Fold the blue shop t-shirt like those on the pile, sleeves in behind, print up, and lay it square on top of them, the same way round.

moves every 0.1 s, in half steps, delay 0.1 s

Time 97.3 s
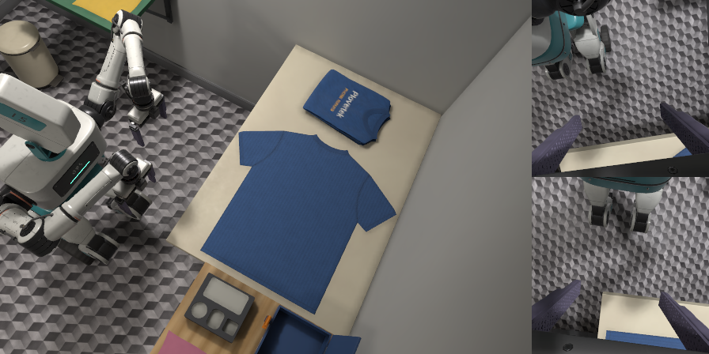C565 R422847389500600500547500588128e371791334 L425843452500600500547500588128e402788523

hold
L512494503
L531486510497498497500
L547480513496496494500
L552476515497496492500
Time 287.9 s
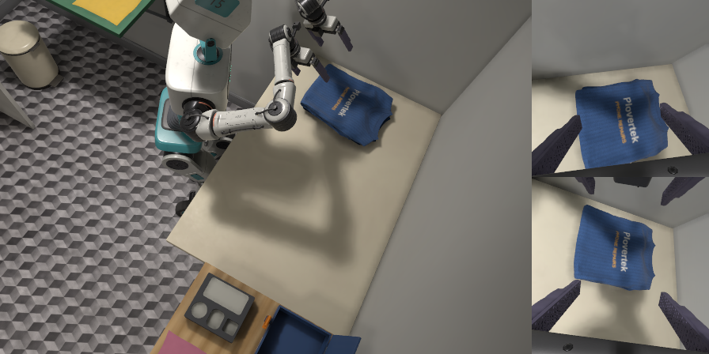C565 R572827514557582505572453448128e535776436 L597827554557582505572453449128e520784614

hold
hold
hold
hold
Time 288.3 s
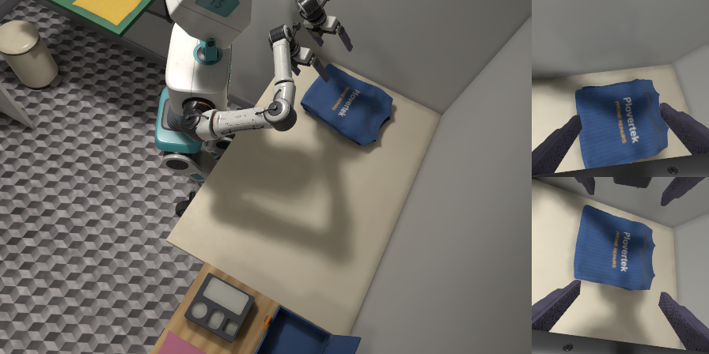C565 R572827514557582505572453448128e535776436 L597827554557582505572453449128e520784614

hold
hold
hold
hold
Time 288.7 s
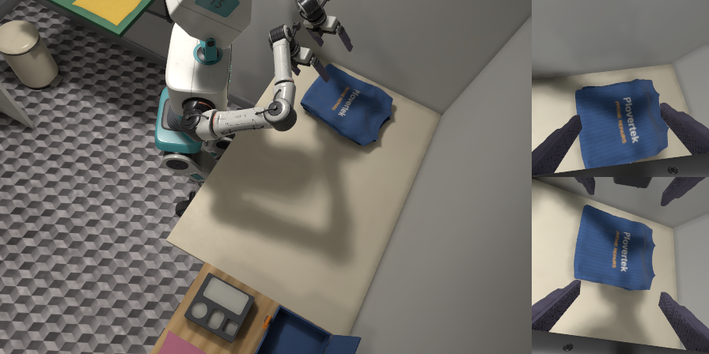C565 R572827514557582505572453448128e535776436 L597827554557582505572453449128e520784614

done
